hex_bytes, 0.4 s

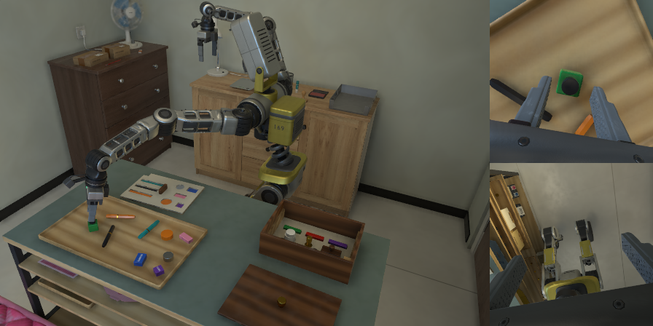R -158 501 1824, 0 100 0, 44 0 90, 110. L -499 842 1040, -24 97 -10, -38 0 93, 46. Base. Camera 1747, 2 51 86, 100 -4 0

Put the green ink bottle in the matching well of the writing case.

8008008008008008000007DB80388B800800800953800800800
